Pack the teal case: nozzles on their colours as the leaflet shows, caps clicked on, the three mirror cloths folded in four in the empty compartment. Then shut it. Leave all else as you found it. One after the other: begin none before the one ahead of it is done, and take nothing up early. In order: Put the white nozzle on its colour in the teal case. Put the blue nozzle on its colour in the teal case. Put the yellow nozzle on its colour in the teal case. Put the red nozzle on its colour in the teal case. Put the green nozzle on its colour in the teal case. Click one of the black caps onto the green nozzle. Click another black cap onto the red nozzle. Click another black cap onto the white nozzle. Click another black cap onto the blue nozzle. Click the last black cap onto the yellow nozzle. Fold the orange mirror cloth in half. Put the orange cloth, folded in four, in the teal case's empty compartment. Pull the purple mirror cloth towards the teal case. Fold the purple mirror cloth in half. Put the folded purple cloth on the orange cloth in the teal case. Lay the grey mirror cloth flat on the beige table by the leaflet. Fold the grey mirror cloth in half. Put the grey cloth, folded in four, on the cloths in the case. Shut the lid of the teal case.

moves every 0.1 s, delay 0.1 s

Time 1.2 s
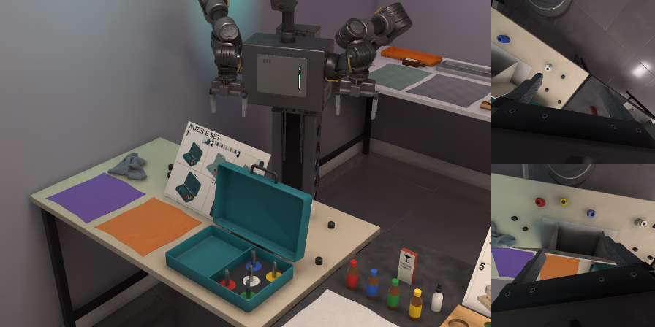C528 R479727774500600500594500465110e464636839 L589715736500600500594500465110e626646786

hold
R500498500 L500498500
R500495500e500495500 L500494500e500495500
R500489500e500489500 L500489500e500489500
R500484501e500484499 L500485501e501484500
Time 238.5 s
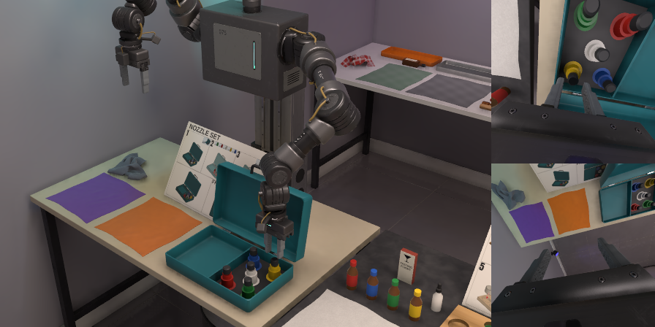C528 R408675708500600500571500430083e415582773 L513780632500600500426500567036e558671645

R494514498500511500460 L488464498501495500500
R494515498500511500500 L484467497501491499500
R494516498499511500500e487511494 L479469497500487499500
R493516498500511500500e484513494 L475469497500485500500
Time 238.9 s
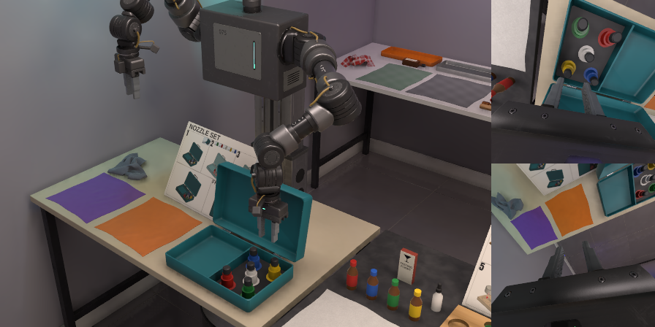C528 R405682707500600500557500418036e410587770 L506763630500600500418500557036e557662643

R493515498500511500500e485513494 L473468498500486500500
R494514498500511500500e486514494 L470468501501486500500
R494515499500511500500e485515495 L467469504501486500500
R494515498500511500500e487514495 L468474508500487499500e473485499
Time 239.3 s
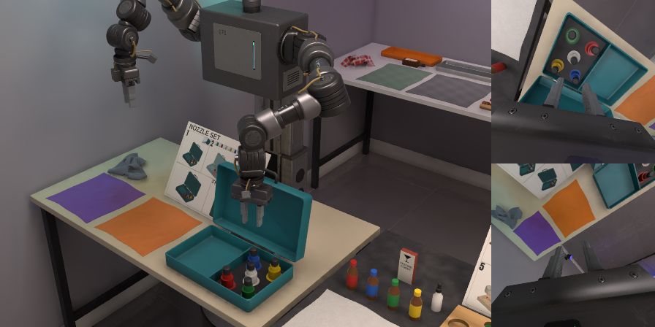C528 R403688706501600500544500410036e405591768 L495751631499600500408499540036e551657643

R494515498500511500500e490512494 L469479510500487499500e472483500
R494515498500511501500e488514494 L475485510500486500500e476484501
R494515498500511501500e486516495 L482491509500485500500
R495515498499511500500e487516496 L485494508500485500500
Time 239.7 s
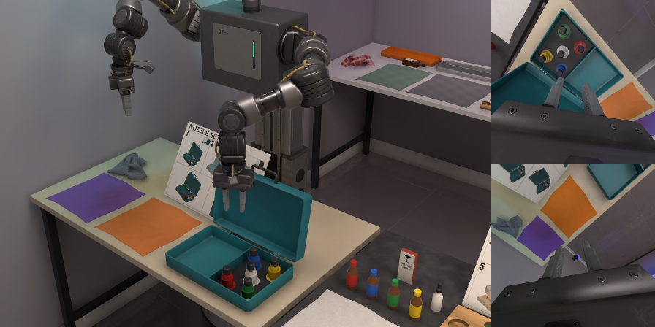C528 R400695705500600500529500404036e400597765 L484743635500600500402500520036e540650643

R495515498500511500500e488516496 L485494509500485500500e486495502
R494515498500511500500e487518495 L483495511500485500500e483491503
R493515498500511500500e489517495 L480494513500485500500e481492503
R493515498500511500500 L477494515500485500500
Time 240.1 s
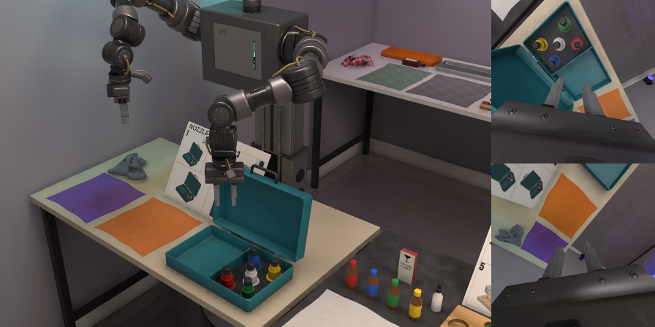C528 R398701704500600500512500401036e394605764 L477740639500600500400500498036e533648644

R494515498500511500500 L475493515500485500500
R495515498500511500500e491516496 L476494516500485500500e476493505
R495515498500511500500e488519497 L476494516500485500500e476490507
R494515498499511500500e490518497 L476494516500485500500e477494507
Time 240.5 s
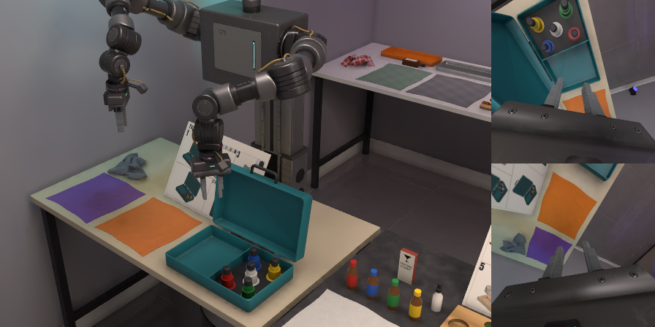C528 R395708703500600500496500400036e391611762 L467738646500600500403500475036e524646646

R493515498499511501500 L475494516501485500500e477498507
R494515499500511500500 L475494516500485500500e475493509
R494515498500511500500 L476494516500485500500e475491510
R494515498500512500500 L476493516500485500500e476496510
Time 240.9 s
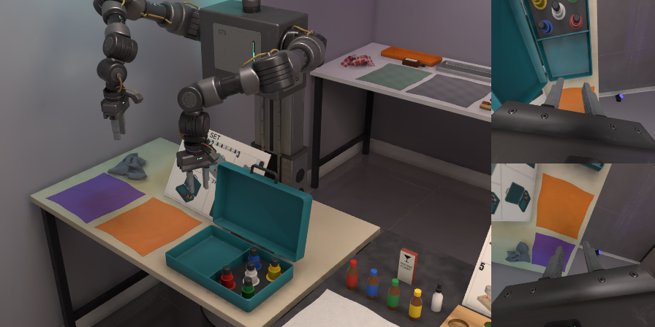C528 R392714702501600500479500402036e387618760 L456735653500600500411500454036e514643650

R494515498500512500500 L475493516500485500500e477499510
R494515498500511500500 L476494516500485500500e478500510
R494515498500510501500 L476494516500485500500e477496512
R494515498500511501500 L476494516500485501500e477491514
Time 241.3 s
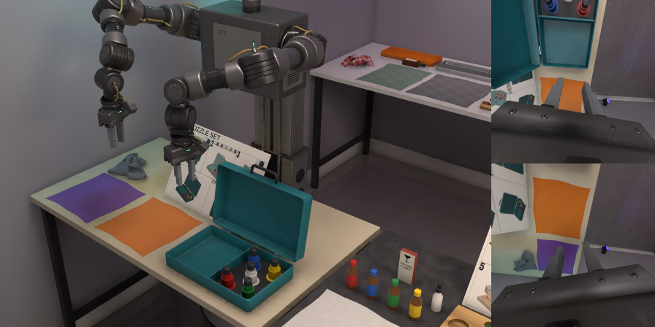C528 R389721701500600500463500407036e386624759 L446732660500600500424500435036e504642655

R495514498500511500500 L476493515500486501500
R495513499500510500500 L479494514500487500500
R496511499499508500500 L482495512500489500500
R497508499499506500500 L487497509500492500500
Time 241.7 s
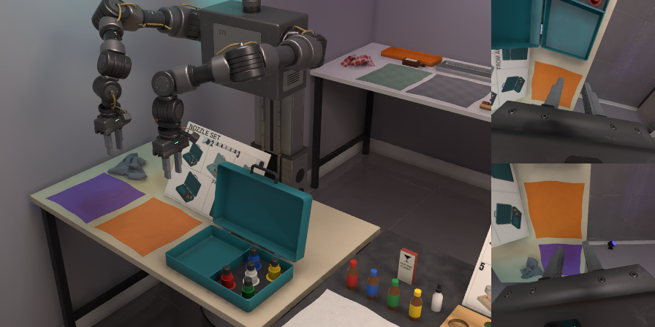C528 R387727701500600500449500414036e385629757 L436730667500600500439500421036e495640661

R498505499500504500500 L491498507500494500500
R499503499 L495499503
hold
L501500500
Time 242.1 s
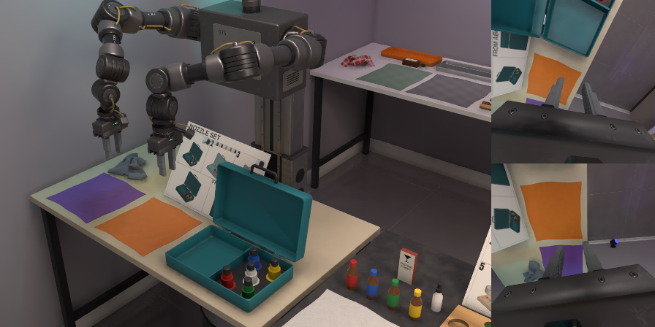C528 R386729700500600500445500417036e384632757 L433729669500600500445500416036e491640664

hold
B500500499
B502500489
B506500472
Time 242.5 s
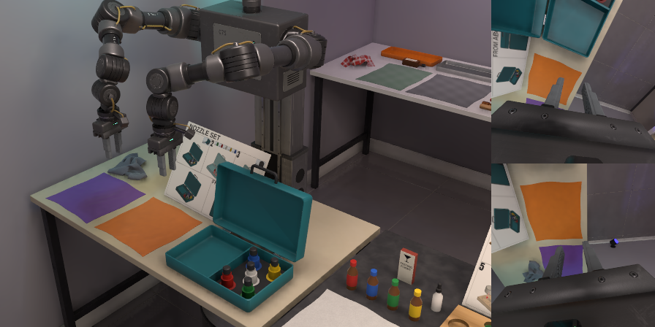C528 R386729701500600500445500417036e384632757 L433729669500600500445500417036e491640663

R498500501500501500500 L498500501 B509500457
L495501502 B509500453
R496501502 B508500460
B505500477
